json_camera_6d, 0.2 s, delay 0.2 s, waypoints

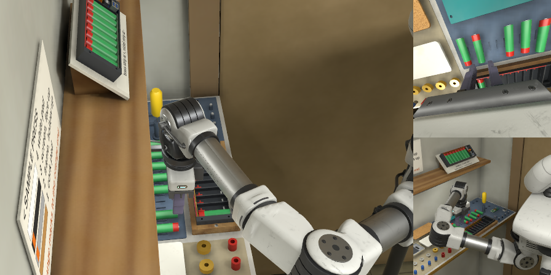R -58 128 1293, -7 72 69, -11 -69 71, 26. Camera 1021, 0 -73 -68
{"arm": {"position": [-0.058, 0.128, 1.293], "rotation": [-0.991, 0.024, -0.129, -0.109, -0.692, 0.714], "gripper": 0.026}}

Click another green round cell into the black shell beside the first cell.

{"arm": {"position": [-0.085, 0.136, 1.297], "rotation": [-0.988, 0.009, -0.152, -0.118, -0.678, 0.725], "gripper": 0.026}}
